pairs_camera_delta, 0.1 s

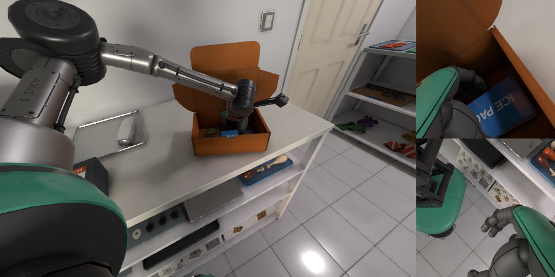R 425 263 225, 14 97 22, -63 -8 77, 60, tips 15 9 124, 24 85 125, 6 85 125, -9 41 66, -22 39 59. L 108 -15 551, 8 76 64, 4 64 -76, 79, tips 15 0 124, 21 -93 125, 4 -96 125, -12 -94 121, -27 -93 108. Base. Head 32 33. Camera 1275, -8 -75 -65

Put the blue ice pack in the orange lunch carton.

R: position x=+0 y=+0 z=+0 grip=+1 thumb thumb_x=+0 thumb_y=+0 thumb_z=+0 index index_x=+0 index_y=+1 index_z=+0 middle middle_x=+0 middle_y=+0 middle_z=+1 ring ring_x=+0 ring_y=+0 ring_z=+0 little little_x=+0 little_y=+0 little_z=+0 | L: position x=-1 y=-8 z=-7 rotation rx=-0.1 ry=+0.0 rz=+0.0 grip=+1 thumb thumb_x=+0 thumb_y=+0 thumb_z=+0 index index_x=+0 index_y=+0 index_z=+0 middle middle_x=+0 middle_y=-1 middle_z=+0 ring ring_x=+0 ring_y=+0 ring_z=+0 little little_x=-1 little_y=-2 little_z=-1 | base forward=+0 left=+0 turn_left=+0.0 | head pan=-0.1 tilt=+0.2
